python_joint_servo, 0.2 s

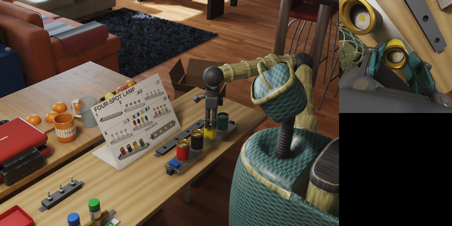R joints 123 64 78 133 -67 -94 35, 498 -241 126, 0 0 -100, 55 -84 0, 56. Torso joints 492. Base. Camera -328 1010 1120, 55 -64 -54, -76 -65 -1
arm.servo_j([2.149, 1.116, 1.362, 2.328, -1.175, -1.633, 0.618])
arm.gripper.move(0.056)
torso.move(0.492)
base.move(0.000, 0.000, 0.000)

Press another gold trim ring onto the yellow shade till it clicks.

arm.servo_j([2.148, 1.115, 1.361, 2.329, -1.177, -1.631, 0.619])
arm.gripper.move(0.066)
